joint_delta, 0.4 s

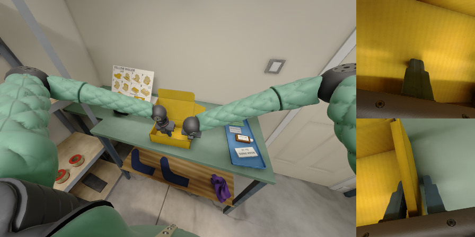R joints 98 15 -120 118 -126 69 -68, 638 91 861, 46 3 -89, 6 -100 0, 24. L joints 97 59 -121 128 69 -54 77, 609 230 856, 18 -19 -96, 2 -98 20, 0. Torso joints 683. Base. Head 17 41. Camera 138 28 1450, 71 22 -66, 29 -96 0

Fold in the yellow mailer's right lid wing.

R550575571508697431350500 L491496497497486506508501 T498 B500500500
